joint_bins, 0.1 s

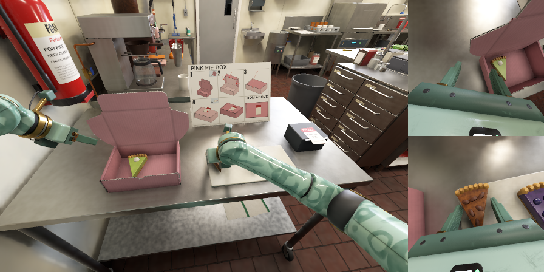R joints 53 23 -59 97 52 -96 -98, 573 -96 928, 59 7 -81, 8 -100 -2, 65. L joints 67 65 -55 99 97 -75 -155, 572 352 1060, 54 -24 -81, -43 -90 -2, 65. Torso joints 362. Base. Head -5 40. Camera 142 -6 1409, 76 -6 -64, -8 -100 0

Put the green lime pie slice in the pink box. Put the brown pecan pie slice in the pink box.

128 128 128 128 128 128 128 150 129 126 128 124 130 127 123 150 128 128 128 128 128 128
